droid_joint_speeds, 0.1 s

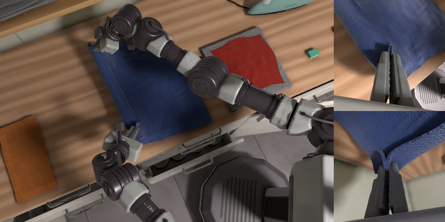R joints 74 20 29 29 -6 -73 -36, 799 -461 106, 60 11 -80, -17 99 0, 4. L joints 96 -9 -118 40 -28 54 -110, 611 -195 92, -17 -68 -71, -97 24 0, 4. Torso joints 720. Camera 479 5 1097, 3 -26 -96, -99 -13 0

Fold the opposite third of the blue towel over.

[0.00, 0.00, 0.00, 0.00, 0.00, 0.00, 0.00, 1.00, 0.00, 0.02, 0.02, 0.04, -0.01, -0.03, 0.00, 1.00, 0.000]
